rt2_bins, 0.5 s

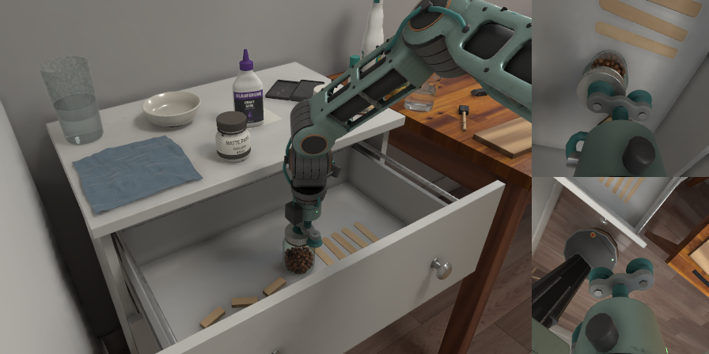R 450 38 1180, 4 12 -99, 93 -36 0, 40. L 564 361 827, 1 0 -100, -94 -33 0, 0. Camera -71 596 1443, 80 -19 -57, -25 -97 -3

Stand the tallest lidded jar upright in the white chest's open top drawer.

0 128 128 128 128 128 128 0 128 128 128 128 128 128 0
